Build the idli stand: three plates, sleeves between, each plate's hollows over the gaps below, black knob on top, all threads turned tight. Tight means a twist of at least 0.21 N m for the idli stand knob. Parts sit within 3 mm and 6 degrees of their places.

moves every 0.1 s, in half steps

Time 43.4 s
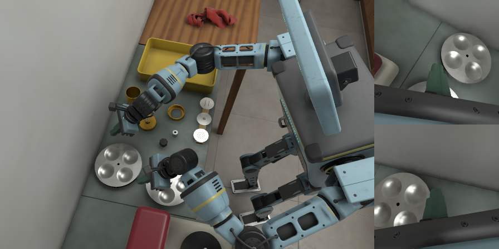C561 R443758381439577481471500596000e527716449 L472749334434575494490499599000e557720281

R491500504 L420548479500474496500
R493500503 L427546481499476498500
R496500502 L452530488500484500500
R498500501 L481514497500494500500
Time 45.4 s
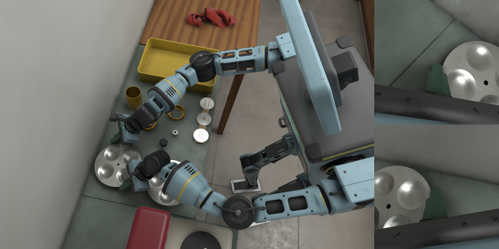C561 R442770377438577483472499596000e528721444 L454771334439577480470501595000e551721302

R510480487 L505478511
R519456483 L514454507
R539436475 L537434500
R562430466 L558430493
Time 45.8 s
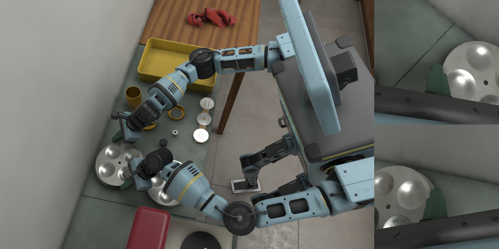C561 R446763376438577483472499596000e528719446 L458764333439577479470502595000e552718295

R573428463 L569428489
R575428462 L571428488
R577432461 L571432488
R581440460 L574438486
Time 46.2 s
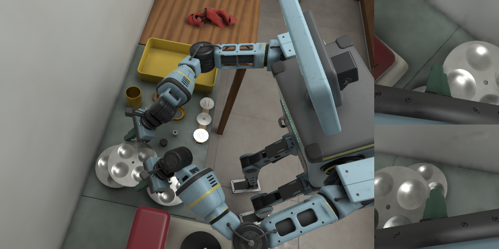C561 R459750372438577483472498596000e527715450 L471751328439576479470502595000e556715280

R589456459 L584458484
R596476456e498494494 L592478481
R600494454 L594494481
R599502457 L592502481
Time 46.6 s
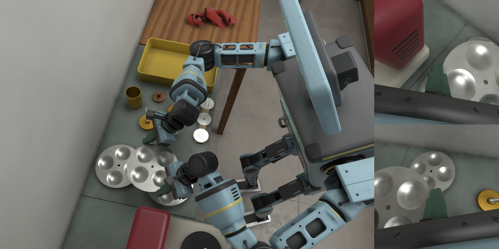C561 R479742365438577484472498596000e527713449 L492744321439576479470502595000e564715266

R583510461 L576510486
R562516468 L556518494
R536524478 L529524503e517508484
R517526484 L508526510
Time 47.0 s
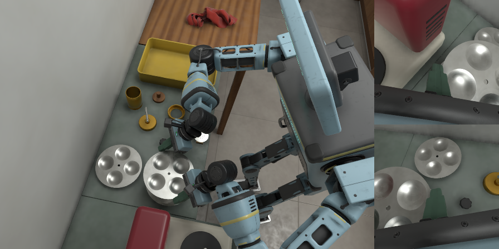C561 R492746361438577484473498596000e527717447 L504747317439577479470502595000e570717259

R508516488 L498514512
hold
R508498488 L501498513
hold
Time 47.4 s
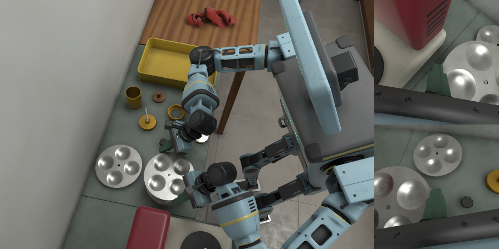C561 R492748361438577483472498596000e528718447 L504750316439577479469502595000e571718259

hold
R508498488 L501498513
R510500487 L504500514
R510504487 L501504513
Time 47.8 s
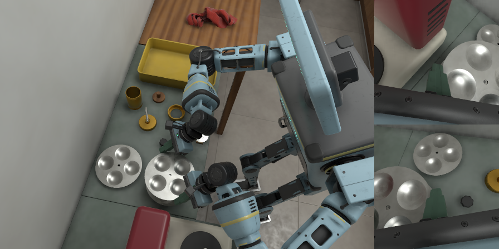C561 R492748361438577484473498596000e528718447 L505750317439577479469502595000e571718259

R508506488 L499506513
R506506489 L499506513
R506506489 L499506513
hold
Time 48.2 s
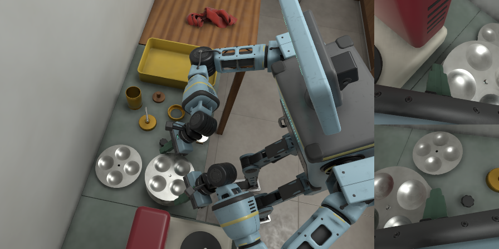C561 R492750361438577483472499596000e528719447 L505752317439577479470502595000e571719259

hold
L501498513
hold
R508502488 L499500513
R508518488 L499516513
R506534489 L499532513
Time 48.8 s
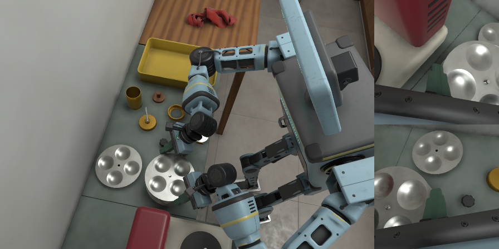C561 R493752361438577483473499596000e528720447 L505753317439577479469502595000e572720259

R506540489 L499538513
R508536488 L501536513
R508524488 L498526512
R507514491 L500516511
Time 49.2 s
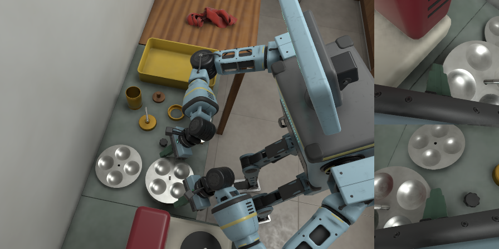C561 R493759361438577483473499596000e530724447 L505761317439577479469502595000e573723259

R503506497 L502506506
R502502504497496499500 L505500496
R499500513 L507498486
R496500521 L509498479
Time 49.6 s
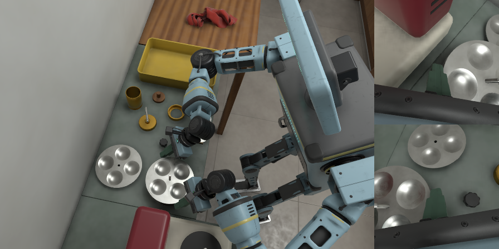C561 R493760362439577481471500596000e530725450 L506762315439577481471501596000e575724257

R495500515 L505500485
hold
R499500503 L500500500
hold
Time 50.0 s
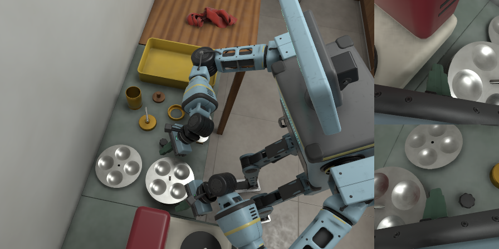C561 R492760364439577481471500596000e531724452 L506762313439577481471500596000e577724256

R500496500 L501494502
R498476501 L501464513500504500500e487478501
R494456502e490472502 L501434528500510500500
R479460511500502500500 L503428559499522503500
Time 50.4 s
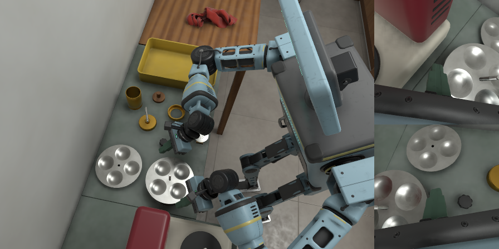C561 R491756364439577481471500596000e530722452 L506754316438577483474500597000e574720256

R463474520500504500500 L506442586499534503500
R449484528499504498500 L505454602501540502500
R443490530499504498500 L505466606502540504537
R441492531500506500500 L508488609500542504500e466496542
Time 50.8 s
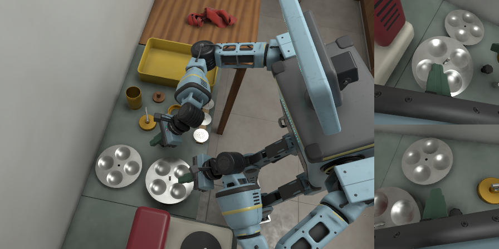C561 R481751370439577483473500596000e529718455 L508744337434575501502500600002e566717263

R441492531 L509508611500542504500e470502543
R441492531500504500500 L508522609502542504500
R441492531500506500500 L509532611501542502500
R441492531500506500500 L510536608501542502500
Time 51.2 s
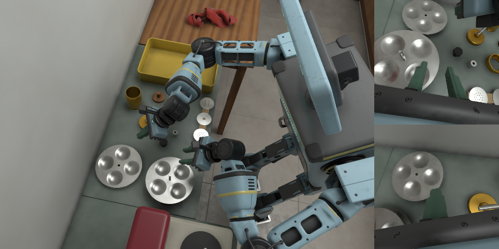C561 R468750376438577486477500597000e529716457 L510748361436574522533500595037e560719274

R441490531498504501500 L511538606502542504500e481520547
R441492531499504503500 L511542604503542503500e484520546
R447492529501504502500 L510540598503538503500e487520547
R468492518 L507526558503522501500
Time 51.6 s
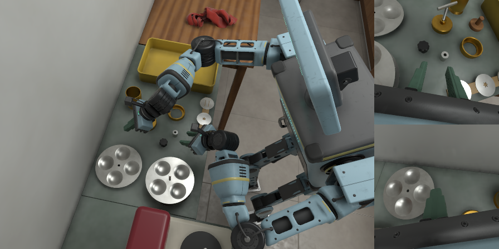C561 R456749383437577487480500598000e528714457 L513756384444572541560500580037e557723285

R490498506500502500500 L503512518500508500500
hold
hold
hold
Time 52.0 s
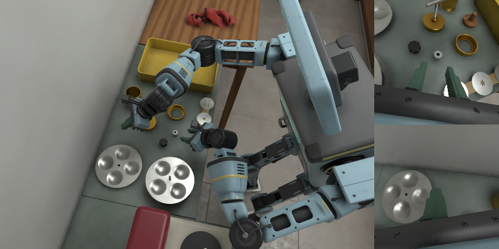C561 R454748384437577488481500598000e528714457 L513758386446572543562500578037e557724286

hold
L481524517
L464550532
L457562537
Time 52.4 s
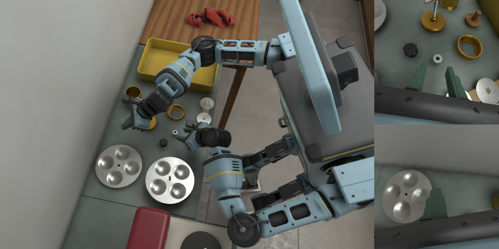C561 R454748384437577488481500598000e528714457 L508765391446572543562500578037e556726290

L460556534501500502500
L468544526
L475532519
L487516510
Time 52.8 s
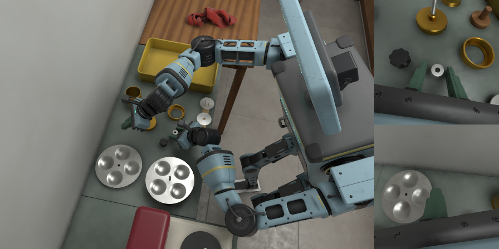C561 R454748384437577488481500598000e528714457 L502773396445571544562500578037e556731298

L497506503
hold
L500500500502500499473
hold
